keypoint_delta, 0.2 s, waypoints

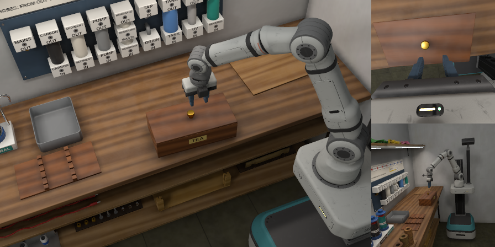R 8 1259 1108, -3 99 10, 95 0 31, 42. Base. Camera 1463, -2 78 62, 100 3 0

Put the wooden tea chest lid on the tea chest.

R526483488500500500500500500 B500500500
